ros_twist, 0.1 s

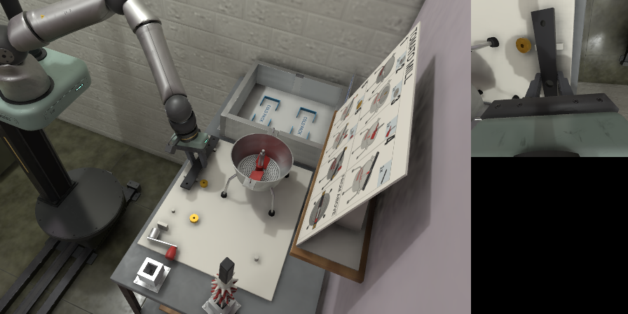R 655 30 28, 27 0 -96, -96 0 -27, 32. Base. Camera 965 -589 918, -18 60 -78, 93 37 7

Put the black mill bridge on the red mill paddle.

twist: {linear: {x: 0.031, y: 0.000, z: 0.181}, angular: {x: 0.00, y: 0.00, z: 0.00}}
gripper: {position: 0.000}
cmd_vel: {linear: {x: 0.000, y: 0.000}, angular: {z: 0.00}}
